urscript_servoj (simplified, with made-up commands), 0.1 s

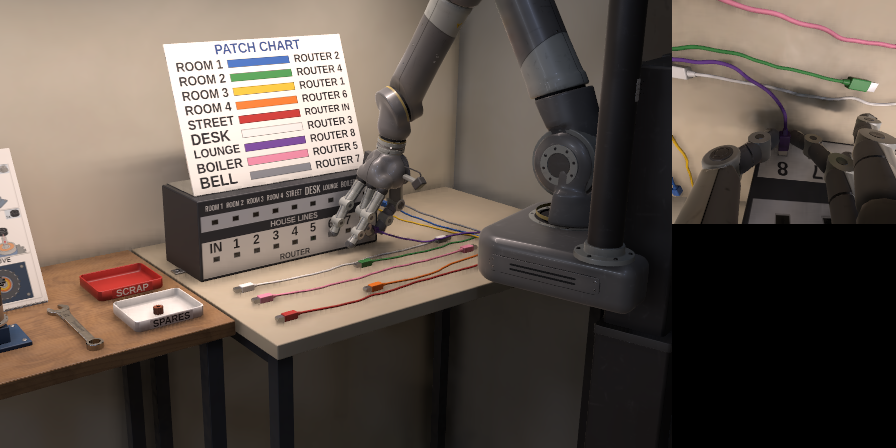R joints 5 21 -6 126 3 26 -106, 534 -73 52, 20 -1 -98, 14 99 2, 9, tips 0 -17 176, 30 102 174, 0 15 179, -30 95 177. Torso joints 774. Base. Camera -509 1372 604, 60 -75 -29, -78 -62 0
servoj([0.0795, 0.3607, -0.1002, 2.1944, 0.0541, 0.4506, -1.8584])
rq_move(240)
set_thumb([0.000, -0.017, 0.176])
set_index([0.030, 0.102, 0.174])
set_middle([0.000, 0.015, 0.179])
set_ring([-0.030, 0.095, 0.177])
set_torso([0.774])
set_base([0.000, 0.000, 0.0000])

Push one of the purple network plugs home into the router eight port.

servoj([0.1041, 0.3651, -0.0818, 2.1917, 0.0697, 0.4273, -1.8871])
rq_move(255)
set_thumb([0.000, 0.002, 0.168])
set_index([0.030, 0.108, 0.170])
set_middle([0.000, -0.015, 0.164])
